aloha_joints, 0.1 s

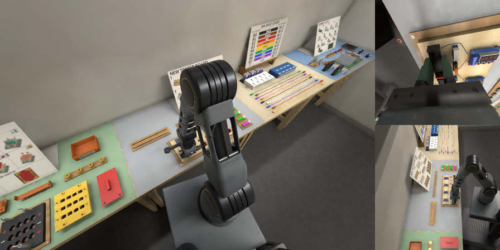R joints -7 27 141 -1 12 -94, 339 35 42, 0 0 -100, 98 21 0, 21. Torso joints 526. Base. Head -19 53. Camera 10 143 746, 57 -20 -80, -32 -95 0
[-0.126, 0.475, 2.456, -0.020, 0.212, -1.636, 0.23, 0.526, 0.000, 0.000, 0.000, -0.329, 0.921]

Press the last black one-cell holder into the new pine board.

[-0.125, 0.490, 2.454, -0.024, 0.198, -1.631, 0.00, 0.526, 0.000, 0.000, 0.000, -0.329, 0.921]
